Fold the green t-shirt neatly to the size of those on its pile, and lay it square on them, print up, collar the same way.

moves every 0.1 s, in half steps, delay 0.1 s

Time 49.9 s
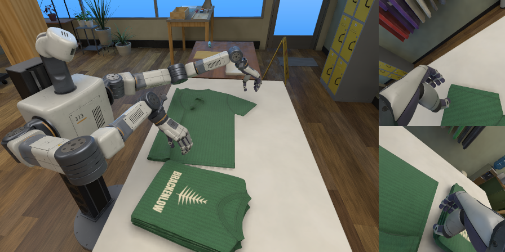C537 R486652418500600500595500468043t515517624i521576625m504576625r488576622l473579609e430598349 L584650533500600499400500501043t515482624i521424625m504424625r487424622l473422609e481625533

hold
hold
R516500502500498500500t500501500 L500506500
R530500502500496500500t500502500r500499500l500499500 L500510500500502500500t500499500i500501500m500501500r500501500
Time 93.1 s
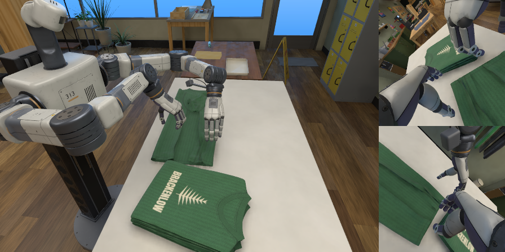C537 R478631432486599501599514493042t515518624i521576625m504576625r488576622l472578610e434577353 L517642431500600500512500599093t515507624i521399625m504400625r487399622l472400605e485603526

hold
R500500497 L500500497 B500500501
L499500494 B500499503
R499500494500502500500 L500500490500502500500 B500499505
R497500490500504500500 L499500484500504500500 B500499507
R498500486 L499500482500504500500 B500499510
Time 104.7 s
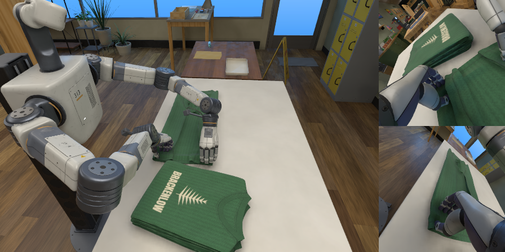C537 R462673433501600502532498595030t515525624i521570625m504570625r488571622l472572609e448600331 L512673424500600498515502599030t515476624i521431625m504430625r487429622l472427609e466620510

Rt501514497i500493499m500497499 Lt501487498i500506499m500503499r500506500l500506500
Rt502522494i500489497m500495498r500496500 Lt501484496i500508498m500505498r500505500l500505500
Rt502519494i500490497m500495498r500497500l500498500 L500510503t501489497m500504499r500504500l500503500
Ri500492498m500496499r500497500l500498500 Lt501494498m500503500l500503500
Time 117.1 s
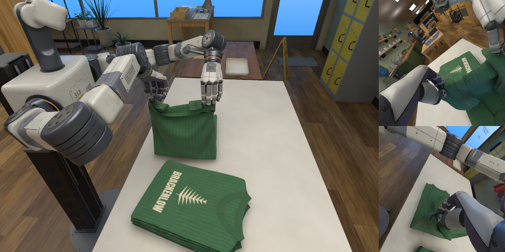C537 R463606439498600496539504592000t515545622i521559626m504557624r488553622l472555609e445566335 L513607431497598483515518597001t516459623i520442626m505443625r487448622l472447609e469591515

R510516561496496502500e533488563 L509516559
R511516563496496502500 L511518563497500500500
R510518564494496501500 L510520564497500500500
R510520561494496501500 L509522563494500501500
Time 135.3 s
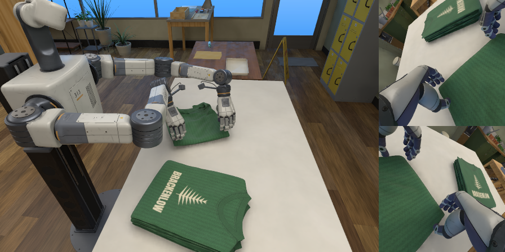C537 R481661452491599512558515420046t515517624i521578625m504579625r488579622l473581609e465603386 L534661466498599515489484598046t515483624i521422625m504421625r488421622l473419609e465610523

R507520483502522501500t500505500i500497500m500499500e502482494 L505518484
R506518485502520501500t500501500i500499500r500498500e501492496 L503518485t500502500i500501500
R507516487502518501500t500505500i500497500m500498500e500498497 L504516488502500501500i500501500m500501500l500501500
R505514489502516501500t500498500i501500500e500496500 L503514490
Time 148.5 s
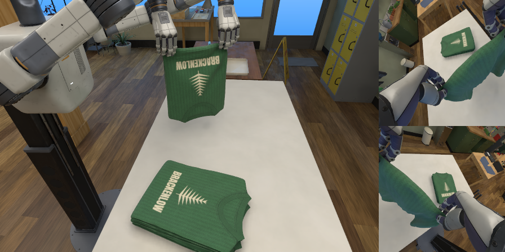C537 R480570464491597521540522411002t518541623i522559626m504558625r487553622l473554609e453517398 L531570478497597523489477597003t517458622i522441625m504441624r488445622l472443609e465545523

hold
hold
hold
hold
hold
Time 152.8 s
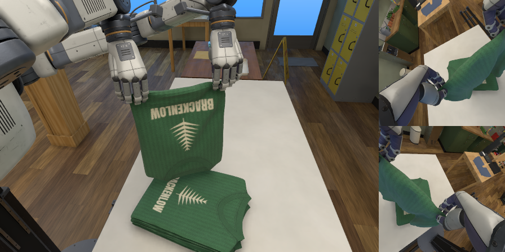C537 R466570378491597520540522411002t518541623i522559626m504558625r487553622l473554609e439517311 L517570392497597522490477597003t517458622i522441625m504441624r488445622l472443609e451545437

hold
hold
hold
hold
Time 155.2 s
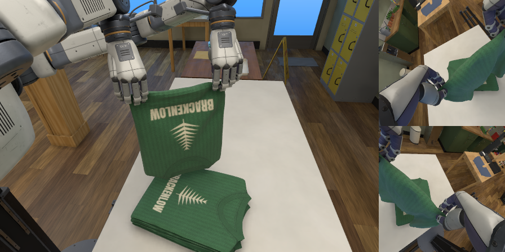C537 R465570377491597521540522411002t518541623i522559626m504558625r487553622l473554609e439517311 L517570391497597523490477597003t517458622i522441625m504441624r488445622l472443609e451545436

hold
hold
hold
hold
R507500493498496499500 L507500497498498499500
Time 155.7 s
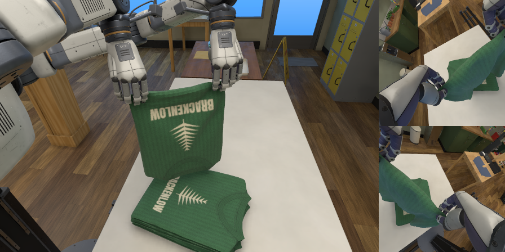C537 R465570377491597521540522411002t518541623i522559626m504558625r487553622l473554609e439517311 L517570391497597523490477597003t517458622i522441625m504441624r488445622l472443609e451545436

R516500485497494498500 L512500497496494499500
R524500478494492498500 L519502494494492498500
R526500477494492498500 L522502494494492498500
R529500477495490496500 L525500493494490498500m500506498
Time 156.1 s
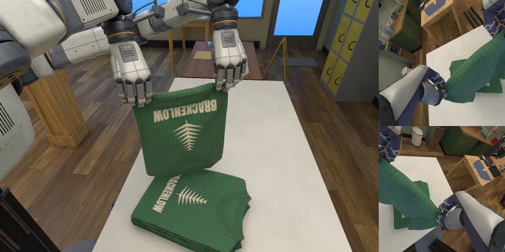C537 R469570374491598518543520412002t518541623i522559626m504558625r487553622l473554609e439517309 L520570390497598520486480597003t517458622i522440625m504441624r488445622l472443609e452545435

R530500475494488495500 L524500495493490500500
R533500472494488495500 L525500493491488499500t501482492
R534500470494488495500 L526500492491488499500i499514495l500501500
R537500470492488494500 L527500493492488497500
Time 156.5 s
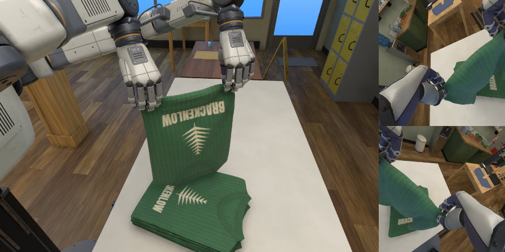C537 R475570369493599513551515415002t518541623i523559626m504558625r487553622l473554609e440517307 L525570389497599514479485597003t517458622i522440625m504441625r488445622l472443609e453545432

R538500468492486494500 L530500492492488497500
R541500468492486494500 L530500492491488496500
R542500466492484494500e506508477 L531500491491486496500
R543502465492484494500e508510476 L530500490491486496500t501482492
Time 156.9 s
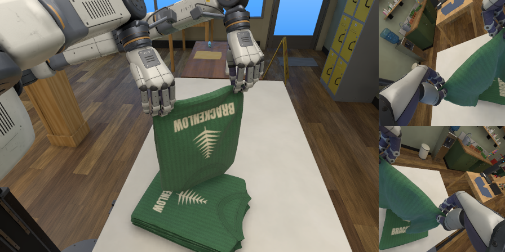C537 R482570364495600508558509419002t518541623i523559626m504558625r487553622l473554609e440517303 L530570387497600509471491595002t517458622i522440626m504441625r488445622l472444609e454545428

R544502463492484494500 L531502488491486496500
R547502462491484491500 L533502489491486496500
R547500462491484491500i497482493 L531502488491484496500
R549500464491484491500 L533500489489484495500
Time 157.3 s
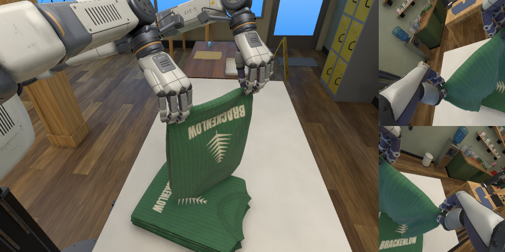C537 R492571355499600501568501427002t519541623i522559626m504558625r487553622l473554609e441519298 L537571384499600502461498592002t517458622i522440626m504441625r488445622l472444609e455545424

R549500464491484491500 L530500490489484495500
R550502462491484491500i500482493m500494497 L531500488489484495500
R550502462494484491500 L531500488489484495500
R551502463494484491500 L532500486490484493500
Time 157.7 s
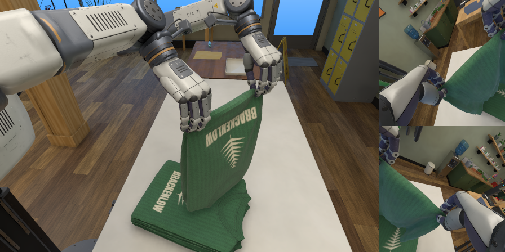C537 R502571348505600495575493435002t518542623i520560626m504558625r487553622l473554609e442519293 L543571382503600494451507587002t517458622i522440626m504441625r488445622l472444609e455545420

R551500460493482490500t500521491e505514469 L532502486490484493500
R551500463493482490500e505516469 L529502487490484493500
R551500463493482490500 L529502487490484493500
R550502465494484491500r501498500 L529500487493486493500
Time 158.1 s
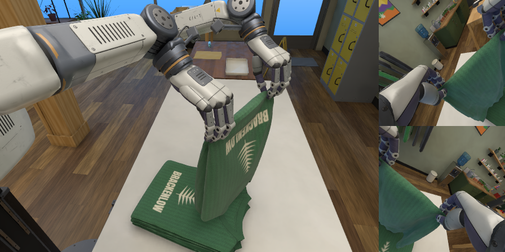C537 R513571340512599492582486445001t518542623i520560626m504558625r487553622l473554609e442522288 L549571379508599488442515580002t517458622i522440626m504441625r488445622l472444609e456545416

R550502465495484489500l500499500 L529502487492486494500
R549502466495484489500m501493497 L527500483493486493500
R549500464495484489500 L526500484491484491500
R548500468495484489500 L525500486491486491500
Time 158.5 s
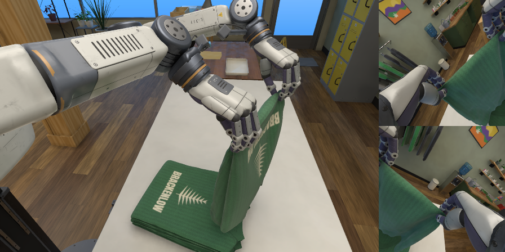C537 R522571334518598490586479453001t518542623i520560626m504558625r488552622l473553609e443524283 L555571376513598484436521574002t517458622i522440626m504441625r488445622l472444609e456546412

R548502468495486489500 L525502489492486494500
R546502471497486490500 L523500485493486493500
R544502470497486490500 L523500482493486493500
R543500472497486490500 L521502488493488493500
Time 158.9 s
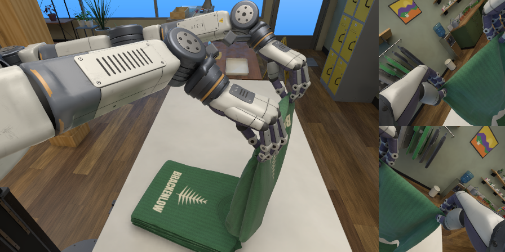C537 R533572327526596490589472464001t519542623i520560626m504557625r488552622l473553609e443526278 L561572373521596481430528566002t516458622i522440626m504441625r488445622l472444609e457547411

R540502475497486490500 L521502485495488494500
R538500475497488490500 L519502487495488494500
R536500477497490493500 L518500486495488494500
R534500480497490493500 L517500487495490494500
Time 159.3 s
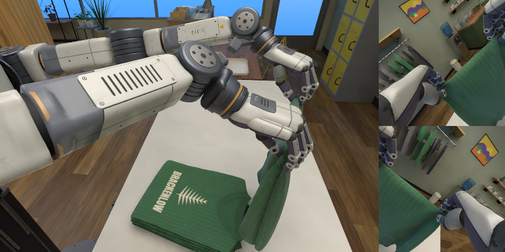C537 R541572322532594490590466472001t519542623i520560626m504557625r488552622l473553609e443529275 L564572370526594479427533559002t516458622i522440626m504441625r488445622l472444609e457549410

R531500481497490493500 L514500491496492495500
R529500481499490492500 L514502491496492495500r500501500
R525500483499492494500 L511500491498492496500
R515500489 L506500495
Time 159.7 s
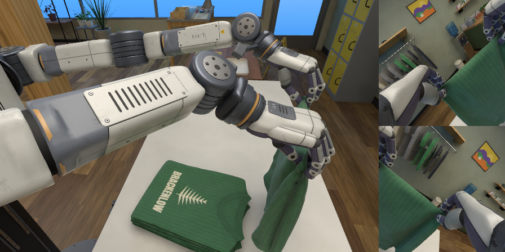C537 R548572318537592491590462479001t519542623i520560626m504557625r488552622l473553609e444531273 L568572368531592478424538553002t516458622i522440626m504441625r488445622l472444609e457550408

L502498497500498497500
hold
hold
hold
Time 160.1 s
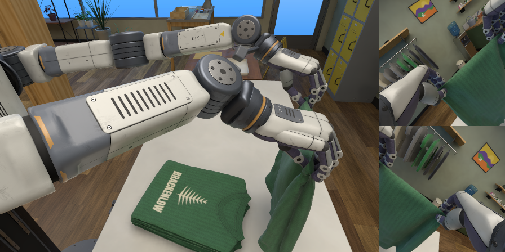C537 R549572317538592492590461481001t519542623i520560626m504557625r488552622l473553609e444532273 L569572367533592478424539552002t516458622i522440626m504441625r488445622l472444609e457550408

hold
hold
hold
hold
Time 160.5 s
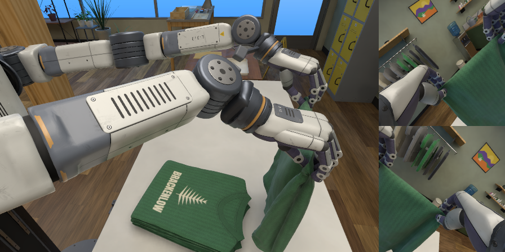C537 R549572317538592492590461481001t519542623i520560626m504557625r488552622l473553609e444532273 L569572367533592478424539552002t516458622i522440626m504441625r488445622l472444609e457550408

hold
hold
hold
hold
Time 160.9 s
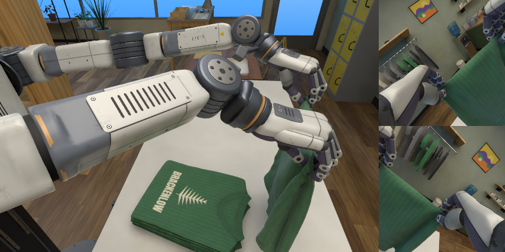C537 R549572317538592491590461481001t519542623i520560626m504557625r488552622l473553609e444532273 L569572367533592478424539552002t516458622i522440626m504441625r488445622l472444609e457550408

hold
hold
hold
hold
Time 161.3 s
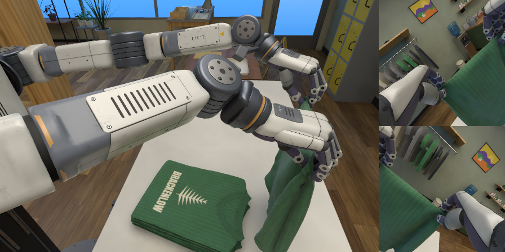C537 R549572317538592492590461480001t519542623i520560626m504557625r488552622l473553609e444532273 L569572367533592478424539552002t516458622i522440626m504441625r488445622l472444609e457550408

hold
hold
hold
hold
hold
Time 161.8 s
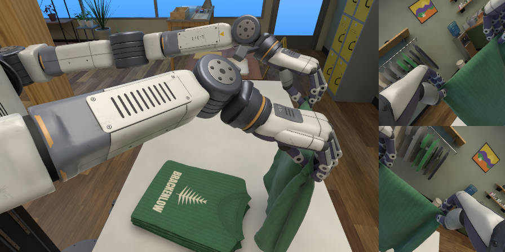C537 R549572317538592492590461480001t519542623i520560626m504557625r488552622l473553609e444532273 L569572367533592478424539552002t516458622i522440626m504441625r488445622l472444609e457550408

hold
hold
R497514500501498498500 L498512503499500502500
R495526504 L495526504
R492536504 L494536505
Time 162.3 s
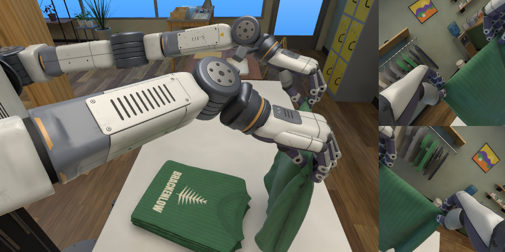C537 R549574317538592492590461481001t519542623i520560626m504557625r488552622l473553609e444532273 L568574368532592478424539551002t516458622i522440626m504441625r488445622l472444609e457551409

R491536506 L492536504
R486538505 L488536506
R484536505 L483536507
R480532508 L477532508
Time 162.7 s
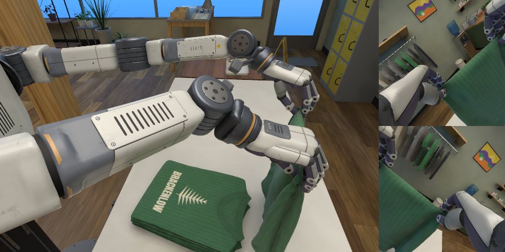C537 R547581318539592492590461481001t519542623i520560626m504557625r488552622l473553609e444535271 L567581368532592478424539551002t516458622i522440626m504441625r488445622l472444609e457556417

R476528510 L476528510
R469524512 L471522513
R465520514 L465522511
R466514513 L460518501499504502500e486552539
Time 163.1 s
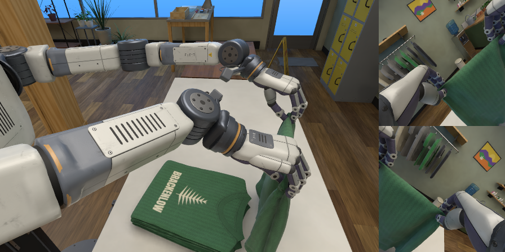C537 R542587320539592492590461481001t519542623i520560626m504557625r488552622l473553609e444536269 L561586370532592478424539551002t516458622i522440626m504441625r488445622l472444609e455560428

R470508510 L466510505499502502500e488588513
R474508508 L473506513e488598496
R474510508 L477506518e486584492
R463512513 L467512518e481582496
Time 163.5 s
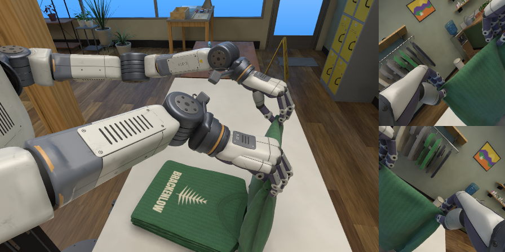C537 R536589322539592492590461481001t519542623i520560626m504557625r488552622l473553609e443536268 L555588372531592477424539552002t516458622i522440626m504440625r488445622l472444609e452574433

R451516519 L455516522e474584501
R446520523 L448520521e469580505
R448524521 L448524521e466574505
R450528518 L450528521e465566507
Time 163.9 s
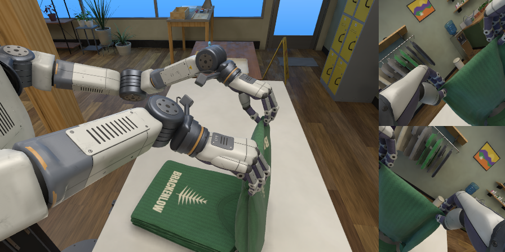C537 R528592326539592492590460481001t519542623i520560626m504557625r488552622l473553609e443535266 L548591375532592477424539552002t516458622i522440626m504440625r488446622l472444609e448590433

R451534519 L451532519e464562509
R451536519 L450532518500500500500e462558512
R450536521 L449536520e458556514
R449536520498500499500 L449536520e455550517
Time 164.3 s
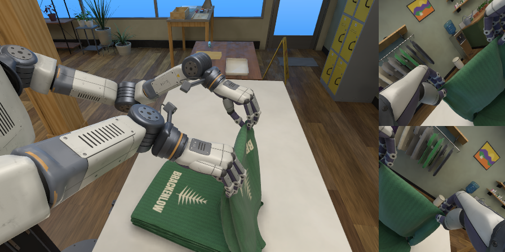C537 R517599330539592492590461481001t519542623i520560626m504557625r488552622l473553609e443537266 L536598380532592477424539552002t516458622i522440626m504440625r488446622l472444609e440603434

R448540521 L450538521500500500500e453548518
R449542520 L450540518e452548512
R451542519501500498500 L450542518500500500500e448556497
R453540518 L450542518e447562481
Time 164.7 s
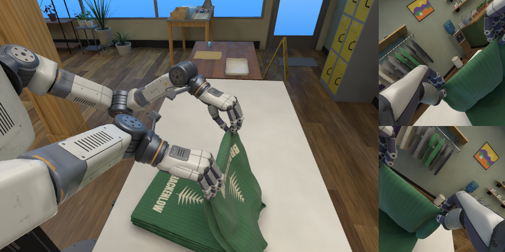C537 R507606334540592492590460481001t519542623i520560626m504557625r488552622l473553609e444540268 L526606384532592477424540551002t516458622i522440626m504440625r488446622l472444609e431613437

R451542519 L451540516498500499500e446562468
R451542519 L453542518e445556470
R451542519498500499500 L453542518e445544487
R454542519 L453544520e444534506
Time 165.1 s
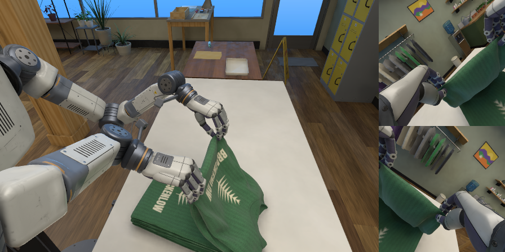C537 R498615337540591492589459481001t519542623i520560626m504557625r488552622l473553609e446544271 L517614387533591476424541551002t516458622i522440626m504440625r488446622l472444609e420625433

R454542519 L454542519
R455544517 L456542520500500500500e444528509
R455544517 L457542515e442534488
R458542517 L457542515e443532483
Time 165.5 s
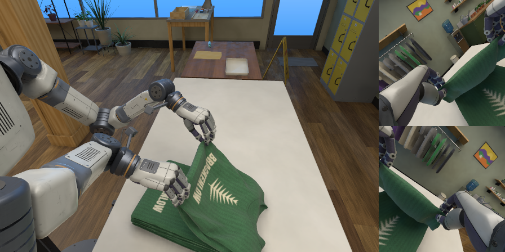C537 R489623341541591492589458481001t519542623i520560626m504557625r488552622l473553609e448550276 L508623391534591477424541551002t516458622i522440626m504441625r488446622l472444609e409631434

R458542517 L458540514
R459542515498500499500 L458540517
R458540517 L460540518498500499500
R461538516500500497500 L461540516
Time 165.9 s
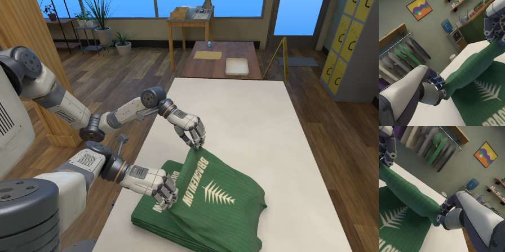C537 R481632344541591491589458481001t519542623i520560626m504557625r488552622l473553609e450556281 L500631394534591477424541551002t516458622i522440626m504441625r488446622l472444609e398636432

R462536515 L462538515
R463536513 L463536513
R463536513 L463534513
R466534513 L465532514
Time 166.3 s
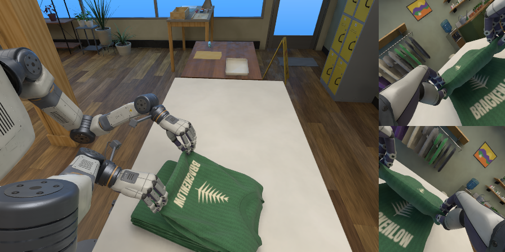C537 R473639347542590492588457481001t519542623i520560626m504557625r488552622l473553609e451563287 L492638397534591476425542551002t516458622i522440626m504441625r488446622l472444609e387638434

R467532515 L466532513500500497500
R471530513 L469530512
R469530512500500497500 L470530510
R473528510 L472526512
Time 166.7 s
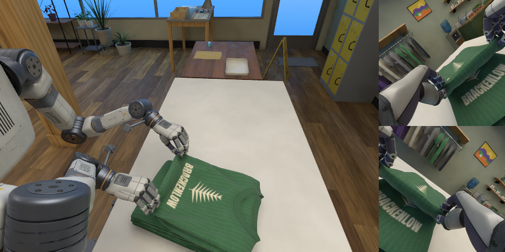C537 R467645349542590491588457481001t519542623i520560626m504557625r488552622l473553609e451570292 L486644399536590476425543550002t516458622i522440626m504441625r488446622l472444609e377639435

R475524511 L473526510
R477522508 L476522510e467496511
R477520508 L480520508
R486514505 L486512505498500499500
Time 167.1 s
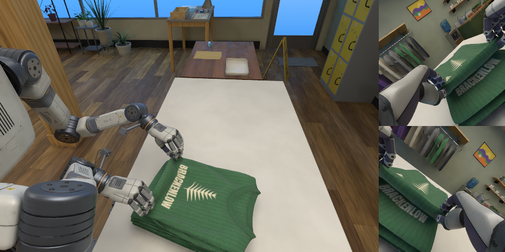C537 R462650351543590491588456481001t519542623i520560626m504557625r488552622l473553609e450575296 L481649401536590476425543550002t516458622i522440626m504441625r488446622l472444609e370639436

hold
R500500500
hold
hold
hold
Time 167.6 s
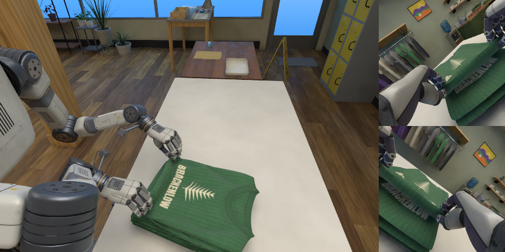C537 R461651352543590491588456481001t519542623i520560626m504557625r488552622l473553609e449577297 L479650402536590475425544550002t516458622i522440626m504441625r488446622l472444609e367639437

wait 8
R496502502e498512496 L497504500
R493504503e495522494 L495510504
R488506503498500499500e494528495 L492512504501500498500
R488508503e494526495 L490512503
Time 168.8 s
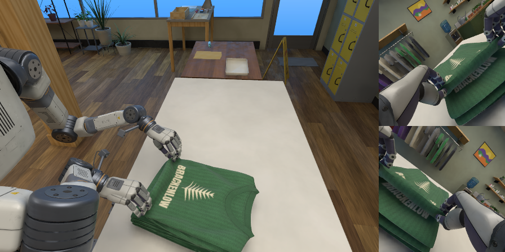C537 R460652352543590491588456481001t519542623i520560626m504557625r488552622l473553609e449579297 L479651402536590475425544550002t516458622i522440626m504441625r488445622l472444609e367639437

R486512502 L488512503
R485512504500502500500 L489510505498502499500
R484512505500502497500 L489512505
R484512505 L486514505
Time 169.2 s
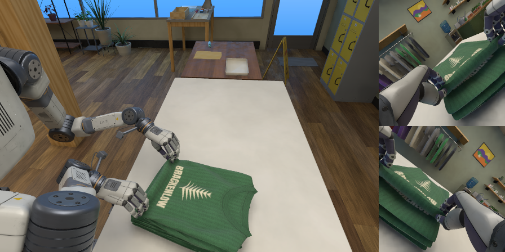C537 R457654353544589490587455481001t519542623i520560626m504557625r488552622l473553609e448583297 L477654403537590475426545551002t516458622i522440626m504441625r488445622l472444609e364638437

R485512507 L486512505498500499500
R485512504 L486510502
R485510504498502499500 L486510502498502499500
R488510503500502497500 L488510503
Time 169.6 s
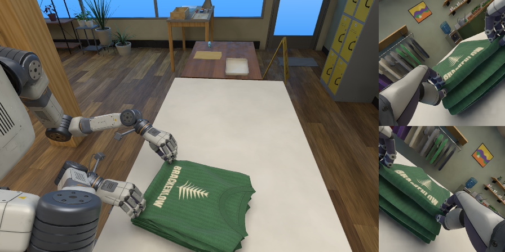C537 R455656353545589490587454481001t519542623i520560626m504557625r488552622l473553609e447586300 L474656403537589474427545550002t516458622i522440626m504441625r488445622l472444609e361638437

R489508505e497504518 L489510505498500499500
R490508503e500496517 L492508504t501482492
R492504501 L493506503
Lr500501499
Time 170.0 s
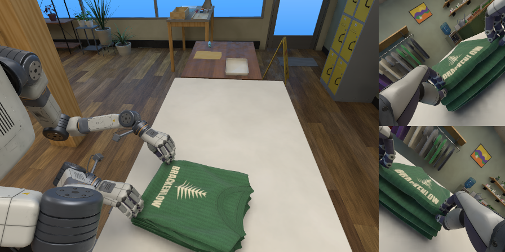C537 R453658354546588489586453480002t519541623i520560626m504557625r488552622l473553609e446587303 L473657404538588473427547550002t517458622i522440626m504441625r488445622l472444609e358637438

L499502502500502500500i498515494
L500502500
hold
hold
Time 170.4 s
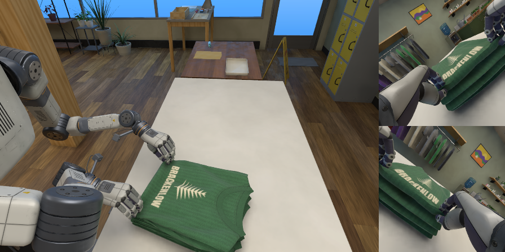C537 R452658354546588490586453480002t519541623i520560626m504557625r488552622l473553609e446587303 L472658404538588473428547551002t516458622i521440626m504441625r487445622l472444609e358637438

hold
R499500502t499516493i500485495m500496498r500501499l500502500 L497500500500498500500t501487495i500512496m500505498r500499500l500499500
Rt497503498i500494497m500500499r500506500l500506500 L497500500502498501500t500499499i500505498m500501499r500496500l500495500
R498500503t496492501i500501499m500504501r500508499l500507500 L496500502t499510502i500497500m500496500r500492500l500492500
R496498502500500503500t496489501i500504499m500506501r500509500l500509500 L497498500t499511502i500496500r500492500l500492500
Rt497490501i500505500m500506501r500507500l500507500e500502493 L497496500502500501500t499513502i500493500m500494501r500493500l500492500
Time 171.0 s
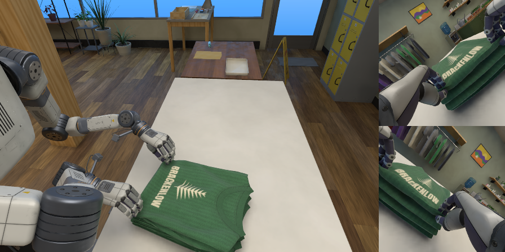C537 R452658354546588490586453480006t518538624i521560626m504559625r488557622l473558609e446587303 L472658404538589474427546551007t516462623i521440625m504439625r487441622l472440609e357637438

R499496502500500503500t498491500i500506500m500507500r500507500l500508500 L497496500502500504500
R497496500500500503500t500495500r500505500l500506500e498508489 L497496500i500495500m500495500r500495500l500495500
R496494502501500506500t500497500i500504500m500504500r500505500l500506500e498508486 L496494502502500504500t500502500m500497500
R496494502501500506500t501496500i500504500m500504500r500505500l500506500e499508484 L496494502502500504500t500503500i500496500m500496500r500495500l500495500
